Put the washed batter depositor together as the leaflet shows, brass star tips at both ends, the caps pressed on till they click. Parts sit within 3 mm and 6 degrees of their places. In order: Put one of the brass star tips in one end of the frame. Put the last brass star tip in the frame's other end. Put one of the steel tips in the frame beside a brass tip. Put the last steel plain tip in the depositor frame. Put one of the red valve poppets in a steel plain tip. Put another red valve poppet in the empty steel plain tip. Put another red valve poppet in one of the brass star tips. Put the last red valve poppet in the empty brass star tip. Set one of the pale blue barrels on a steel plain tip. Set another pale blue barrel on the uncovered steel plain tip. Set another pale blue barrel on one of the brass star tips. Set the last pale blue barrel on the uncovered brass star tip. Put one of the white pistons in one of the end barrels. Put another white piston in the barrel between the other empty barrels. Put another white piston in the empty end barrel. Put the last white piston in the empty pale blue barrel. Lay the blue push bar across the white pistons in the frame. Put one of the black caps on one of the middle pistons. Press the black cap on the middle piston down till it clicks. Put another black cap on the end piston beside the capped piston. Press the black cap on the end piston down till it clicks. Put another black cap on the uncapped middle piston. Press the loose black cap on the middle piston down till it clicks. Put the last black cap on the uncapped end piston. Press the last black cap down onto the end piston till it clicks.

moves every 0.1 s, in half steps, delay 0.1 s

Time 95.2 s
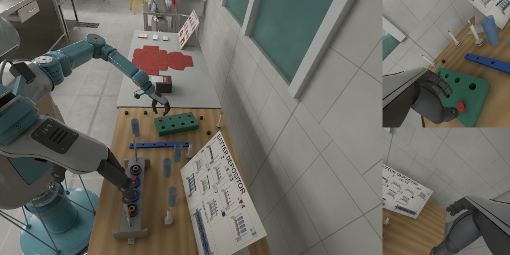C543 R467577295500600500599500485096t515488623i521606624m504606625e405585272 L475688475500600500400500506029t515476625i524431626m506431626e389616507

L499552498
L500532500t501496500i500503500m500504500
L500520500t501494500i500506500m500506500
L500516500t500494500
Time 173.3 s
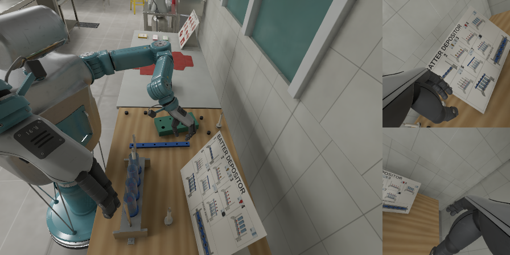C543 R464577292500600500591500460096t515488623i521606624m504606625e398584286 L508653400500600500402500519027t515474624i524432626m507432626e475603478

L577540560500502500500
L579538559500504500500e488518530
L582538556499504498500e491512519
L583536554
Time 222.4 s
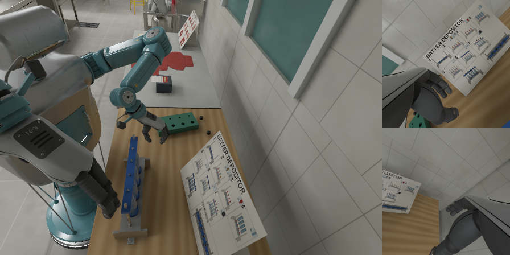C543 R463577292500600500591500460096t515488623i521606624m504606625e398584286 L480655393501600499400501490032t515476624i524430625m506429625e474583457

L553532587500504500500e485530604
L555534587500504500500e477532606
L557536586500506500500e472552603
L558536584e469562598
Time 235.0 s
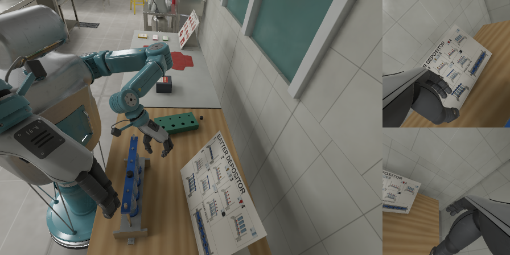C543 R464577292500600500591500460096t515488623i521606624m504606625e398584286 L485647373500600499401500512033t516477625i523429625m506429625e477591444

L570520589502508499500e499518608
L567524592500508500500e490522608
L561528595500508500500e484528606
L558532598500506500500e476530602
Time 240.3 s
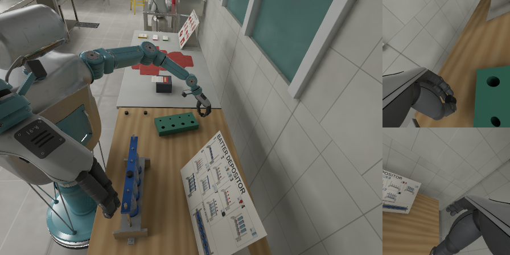C543 R464577292500600500591500460096t515488623i521606624m504606625e398584286 L537700494500600500408500540014t515466624i524438625m507437625e452620510

L475464416
L471460404500496500500
L470460400
L470460398499496502500
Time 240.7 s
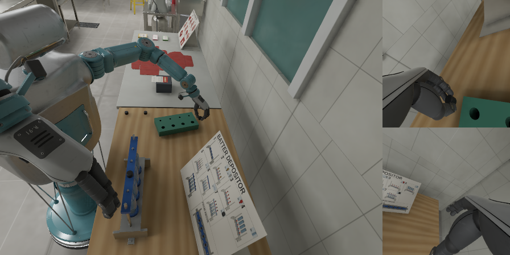C543 R463577292500600500591500460096t515488623i521606624m504606625e398584286 L531692476500600500408500538014t515466624i524438625m507437625e449616513

L470460398499494502500
L470460398500494500500e519488486
L469462401500494500500e526484480
L466462399498494501500
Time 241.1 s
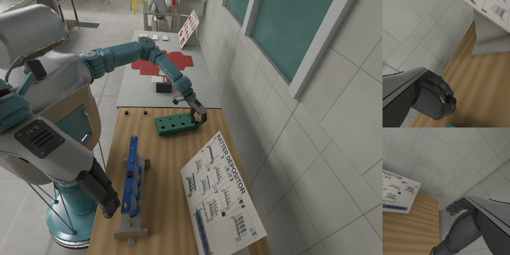C543 R463577292500600500591500460096t515488623i521606624m504606625e398584286 L525684455500600500406500535014t515466624i524438625m507437625e451614512

L464466400499494502500
L462466400501494502500
L460466401500494500500
L460466399500494500500t501489497
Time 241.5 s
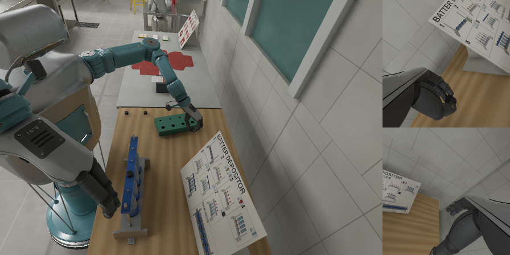C543 R463577292500600500591500460096t515488623i521606624m504606625e398584286 L517676434500600500405500530014t515466624i524438625m507437625e458612506

L460468399500492500500
L458468402500492500500e549482430
L456470402500492500500e549478420
L456468402500492500500e545478415
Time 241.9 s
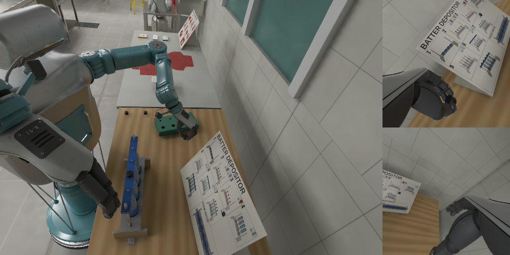C543 R464577292500600500591500460096t515488623i521606624m504606625e398584286 L509670413500600500403500525014t515467624i524438625m507438625e468610493

L456470400501492502500e541482408
L454470401501492502500e534480399
L452470401500492500500e527480395
L453470403500494500500e518482393
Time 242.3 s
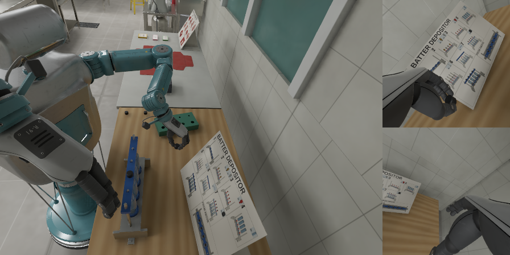C543 R463577292500600500591500460096t515488623i521606624m504606625e398584286 L499663393499600500402499519014t515467624i524438625m507438625e477606473

L453472403500494500500e511484389
L453472403500492500500e502484387
L451472404500492500500e493486386
L446472403498494501500e484486390
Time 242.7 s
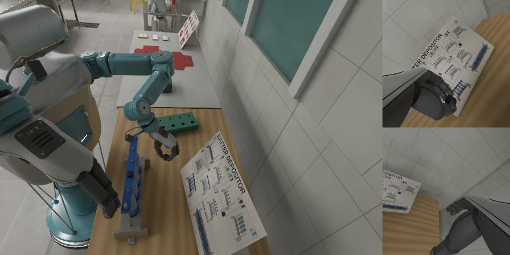C543 R464577292500600500591500460096t515488623i521606624m504606625e398584286 L489657372499600500401499514014t515467624i524438625m507438625e480602450

L443476406498494501500e477488394
L443474406499494498500e466484393
L440478409500494500500e459486397
L437480414500496500500
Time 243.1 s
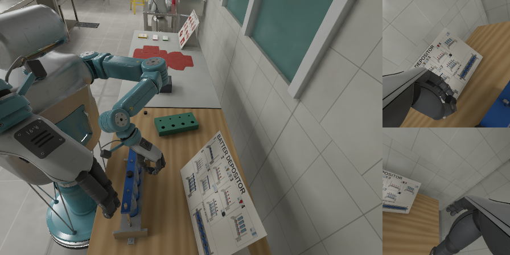C543 R464577292500600500591500460096t515488623i521606624m504606625e398584286 L478652352500600500400500509014t515467624i524438625m507438625e475599427

L435486422498496501500
L440492440
L452496461
L472498481499500498500
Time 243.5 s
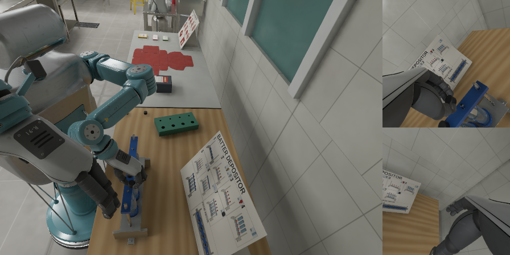C543 R463577292500600500591500460096t515488623i521606624m504606625e398584286 L465649338499600500400499506014t515467624i524438625m507438625e465598409

hold
hold
hold
hold
hold
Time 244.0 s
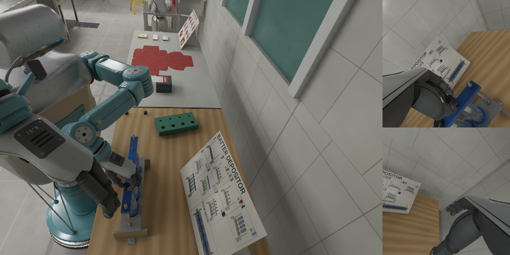C543 R463577292500600500591500460096t515488623i521606624m504606625e398584286 L462649336500600500400500506014t515467624i524438625m507438625e463598406

L500502500
L500506500
L502510499
L502512499
L502512499500498500500
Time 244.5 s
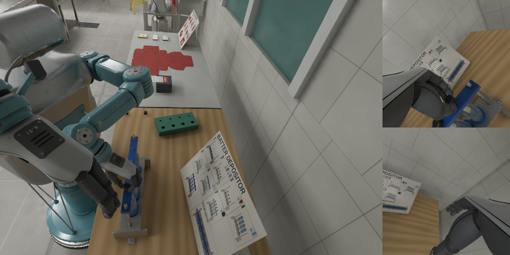C543 R463577292500600500591500460096t515488623i521606624m504606625e398584286 L463650336500600500400500506014t515467624i524438625m507438625e463599406

L500510500
L500508500
L500508500
L500508500
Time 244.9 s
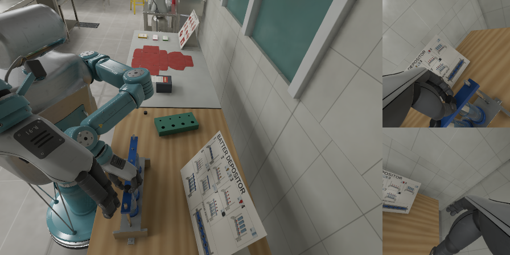C543 R463577292500600500591500460096t515488623i521606624m504606625e398584286 L463653336500600500400500505014t515467624i524438625m507438625e463600406

L500508500
hold
hold
hold
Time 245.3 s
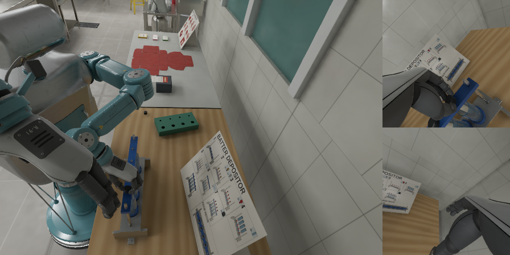C543 R463577292500600500591500460096t515488623i521606624m504606625e398584286 L463654336500600500400500505014t515467624i524438625m507438625e463601406

hold
L500502500
L500506500t501491497i499505498m499505498
Lt500497499i500502499m500502499
Lt500501500i500499500m500499500
Lt500501500i500498500
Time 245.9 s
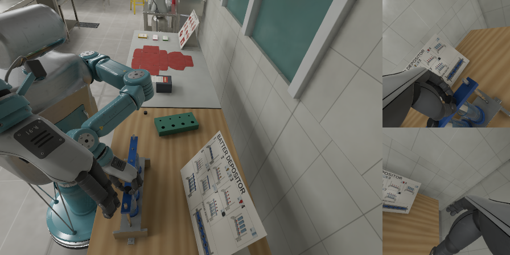C543 R463577292500600500591500460096t515488623i521606624m504606625e398584286 L463655336500600500400500505015t515468624i524438625m506438625e463601406

Lt500501500i500498500m500498500
Lt500502500i500497500m500497500
Lt500504500i500496500m500495500
hold
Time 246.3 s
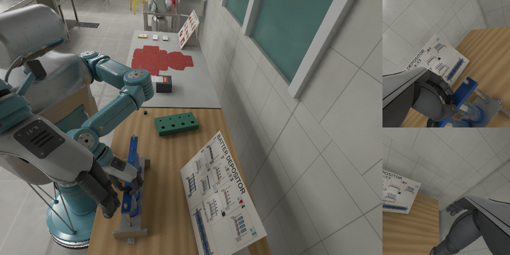C543 R463577292500600500591500460096t515488623i521606624m504606625e398584286 L463655336500600500400500505020t515470624i524435625m507435625e463601406

Lt500503500m500499500
hold
L500498500t500501500
L502486501
L508472500
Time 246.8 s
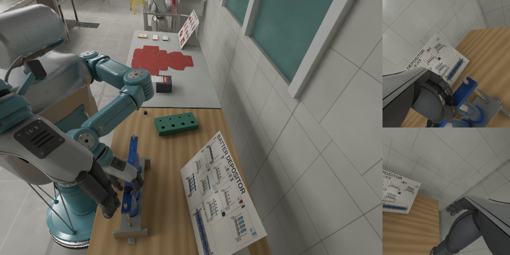C543 R463577292500600500591500460096t515488623i521606624m504606625e398584286 L463654336500600500400500505026t515473624i524432625m507433625e463601406

L525476499
L537488498e505488509
L529498498
L510504499
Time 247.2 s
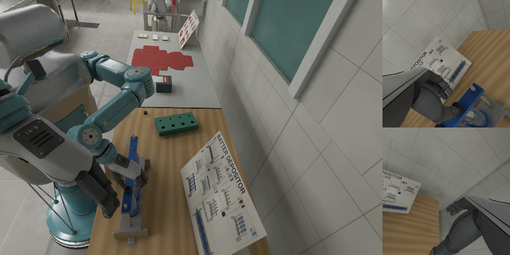C543 R463577292500600500591500460096t515488623i521606624m504606625e398584286 L467650336500600500400500505026t515473624i524432625m507433625e464599407

L500512500
L500516500
L500520500
L500524500
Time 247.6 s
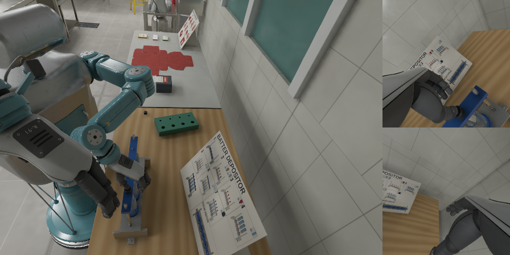C543 R463577292500600500591500460096t515488623i521606624m504606625e398584286 L468651336500600499400500505025t515473624i524432625m507433625e464599408

Lt500502500
Lt500503501
Lt500504501
hold
Lt500504502
L501520502t501504502
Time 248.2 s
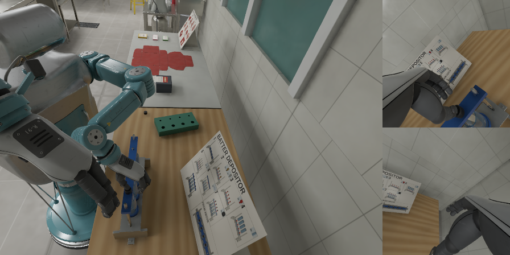C543 R463577292500600500591500460096t515488623i521606624m504606625e398584286 L468651336499600499400499505025t515472623i524432625m507433625e465600408

L499516502t501505502
L496506501
L491488498
L476468494t500508501i499497500m500496500
L455448487t499504500
